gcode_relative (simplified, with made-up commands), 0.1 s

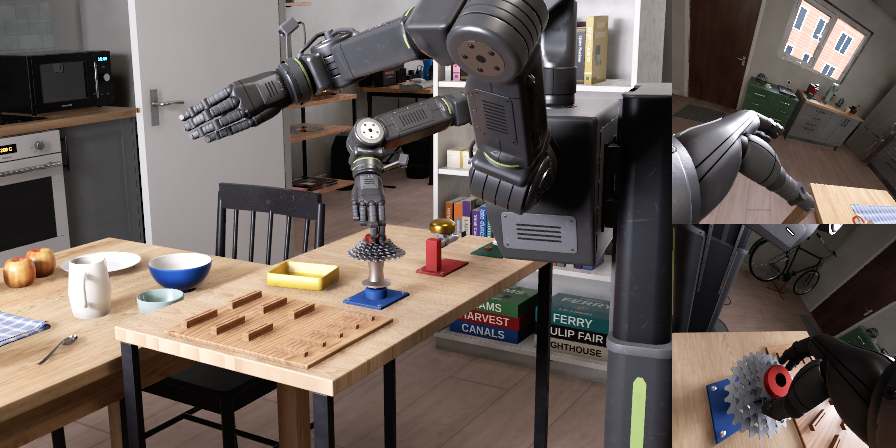R 424 -142 127, 0 1 -100, -44 90 1, 50, tips 13 7 105, 20 71 105, 5 70 105, -8 34 55, -18 33 50. L 450 406 424, 89 4 -45, 4 -100 0, 81, tips 13 10 103, 18 -89 104, 3 -89 105, -11 -90 102, -24 -88 86. Base. Camera -246 1493 567, 41 -88 -23, -91 -41 -3

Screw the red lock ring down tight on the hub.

T1 G91 G1 X0.0 Y0.0 Z0.0 A0.1 B0.1 C2.2 S50.7
T2 G91 G1 X-0.1 Y0.4 Z-0.1
